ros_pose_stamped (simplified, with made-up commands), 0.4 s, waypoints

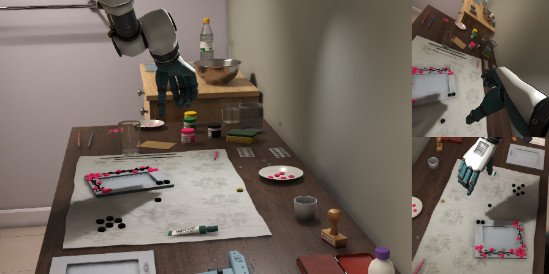R 355 -496 893, 0 0 -100, 100 0 0, 91, tips 15 -12 123, 19 105 124, 4 82 122, -13 88 122, -28 97 106. Camera -1117 -1075 1249, 91 31 -26, 31 -95 -2
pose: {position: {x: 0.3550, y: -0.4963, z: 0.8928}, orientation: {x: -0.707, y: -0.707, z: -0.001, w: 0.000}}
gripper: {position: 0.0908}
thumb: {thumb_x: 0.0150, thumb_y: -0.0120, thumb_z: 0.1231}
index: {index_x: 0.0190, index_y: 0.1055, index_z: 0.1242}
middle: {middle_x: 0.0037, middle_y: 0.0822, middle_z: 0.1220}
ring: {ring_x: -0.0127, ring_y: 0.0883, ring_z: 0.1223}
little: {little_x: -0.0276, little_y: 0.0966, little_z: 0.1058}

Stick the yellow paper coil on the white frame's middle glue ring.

pose: {position: {x: 0.3548, y: -0.4966, z: 0.8928}, orientation: {x: -0.707, y: -0.707, z: 0.000, w: 0.000}}
gripper: {position: 0.0717}
index: {index_x: 0.0156, index_y: 0.1056, index_z: 0.1242}
middle: {middle_x: 0.0061, middle_y: 0.0437, middle_z: 0.0778}
ring: {ring_x: -0.0097, ring_y: 0.0393, ring_z: 0.0703}
little: {little_x: -0.0216, little_y: 0.0382, little_z: 0.0622}
